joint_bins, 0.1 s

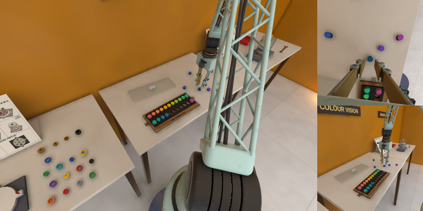R joints 49 48 103 1 30 -139, 542 -576 919, -1 2 -100, -100 0 1, 38. Torso joints 218. Camera 44 165 1645, 53 -38 -76, -58 -81 0

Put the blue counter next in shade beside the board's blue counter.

128 129 127 128 128 128 54 128
